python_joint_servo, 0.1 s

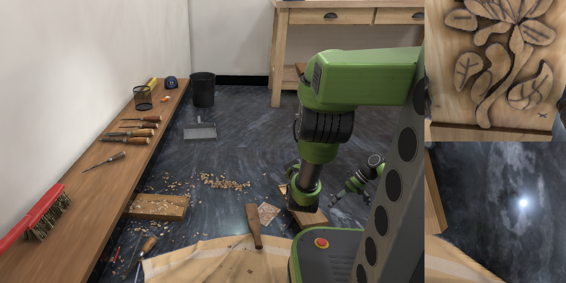R joints -12 3 93 40 -91 89, 479 -65 165, 10 3 -99, 23 -97 0, 126, tips 0 -86 139, 12 85 140, -12 85 140. L joints -5 14 65 39 -69 99, 555 118 83, 0 2 -100, 27 -96 -2, 121, tips 0 70 146, 12 -69 147, -12 -69 147. Torso joints 22. Camera -628 422 1090, 87 10 -49, 10 -99 -2
right.servo_j([-0.203, 0.050, 1.620, 0.703, -1.584, 1.547])
right.gripper.move(0.126)
right.move_thumb(0.000, -0.086, 0.139)
right.move_index(0.012, 0.085, 0.140)
right.move_middle(-0.012, 0.085, 0.140)
left.servo_j([-0.087, 0.247, 1.137, 0.679, -1.198, 1.732])
left.gripper.move(0.121)
left.move_thumb(0.000, 0.070, 0.146)
left.move_index(0.012, -0.069, 0.147)
left.move_middle(-0.012, -0.069, 0.147)
torso.move(0.022)

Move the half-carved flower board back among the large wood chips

right.move_thumb(0.000, -0.086, 0.138)
left.servo_j([0.048, 0.180, 1.231, 0.669, -1.201, 1.775])
left.gripper.move(0.107)
left.move_thumb(0.000, 0.043, 0.151)
left.move_index(0.012, -0.047, 0.151)
left.move_middle(-0.012, -0.048, 0.152)
